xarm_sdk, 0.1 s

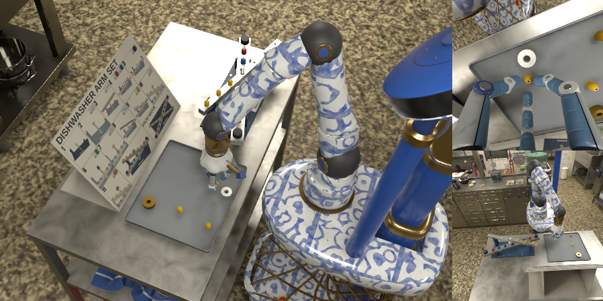R 366 91 42, -1 0 -100, 77 63 0, 25, tips 0 -21 146, 17 10 146, -18 10 146. Base. Camera 82 837 1360, 18 -53 -83, -93 -37 3
arm.set_servo_cartesian([366.4, 91.0, 42.2, -179.8, -0.4, 129.3])
arm.set_gripper_position(147)
arm.move_thumb(0.0, -20.8, 146.2)
arm.move_index(17.3, 9.6, 146.2)
arm.move_middle(-17.7, 9.9, 146.3)
base.move(0.0, 0.0, 0.0)

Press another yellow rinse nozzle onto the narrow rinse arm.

arm.set_servo_cartesian([366.1, 92.0, 28.0, -179.9, -0.3, 129.4])
arm.set_gripper_position(117)
arm.move_thumb(0.0, -17.8, 146.2)
arm.move_index(14.3, 8.1, 146.2)
arm.move_middle(-14.7, 8.4, 146.3)
base.move(0.0, -0.2, 0.0)
